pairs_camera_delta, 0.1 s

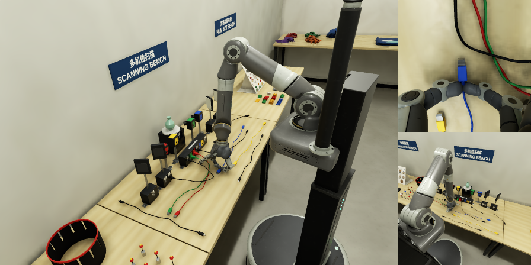R 125 211 1452, 0 87 49, -76 -31 56, 0, tips 0 -15 158, 30 122 159, 0 8 160, -30 123 158. Base. Camera 956, -8 -85 -52

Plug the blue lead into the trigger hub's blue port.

position x=-2 y=-10 z=-6 rotation rx=-0.1 ry=+1.0 rz=+0.8 thumb thumb_x=+0 thumb_y=+3 thumb_z=-1 index index_x=+0 index_y=-5 index_z=+4 middle middle_x=+0 middle_y=-4 middle_z=-3 ring ring_x=+0 ring_y=-4 ring_z=+3 | base forward=+0 left=+0 turn_left=+0.0
